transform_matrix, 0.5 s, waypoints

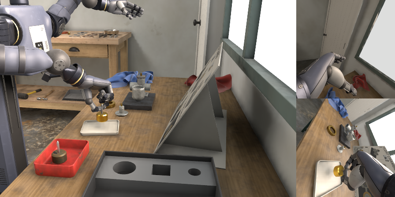R 475 -297 61, 38 -8 -92, 42 90 9, 0, tips 17 35 106, 19 52 108, 7 43 69, -10 41 61, -21 40 55. L 488 241 347, 86 -15 -50, -29 -93 -23, 96, tips 15 12 123, 21 -106 124, 4 -106 125, -13 -107 122, -28 -104 102. Base. Camera 719 -1099 396, -12 94 -33, 99 13 1
right matrix: -0.827 0.418 0.375 0.475 0.421 0.904 -0.077 -0.297 -0.371 0.095 -0.924 0.061; gripper: 0.000; thumb: 0.017 0.035 0.106; index: 0.019 0.052 0.108; middle: 0.007 0.043 0.069; ring: -0.010 0.041 0.061; little: -0.021 0.040 0.055
left matrix: 0.425 -0.294 0.856 0.488 -0.341 -0.928 -0.150 0.241 0.838 -0.228 -0.495 0.347; gripper: 0.096; thumb: 0.015 0.012 0.123; index: 0.021 -0.106 0.124; middle: 0.004 -0.106 0.125; ring: -0.013 -0.107 0.122; little: -0.028 -0.104 0.102
base: 0.000 0.000 0.000

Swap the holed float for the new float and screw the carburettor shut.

right matrix: -0.922 0.086 0.378 0.543 0.115 0.992 0.053 -0.123 -0.370 0.092 -0.924 0.127; thumb: 0.017 0.036 0.105; index: 0.019 0.050 0.107; ring: -0.010 0.041 0.062; little: -0.021 0.040 0.056
left matrix: 0.426 -0.295 0.856 0.489 -0.340 -0.928 -0.150 0.242 0.838 -0.227 -0.496 0.346
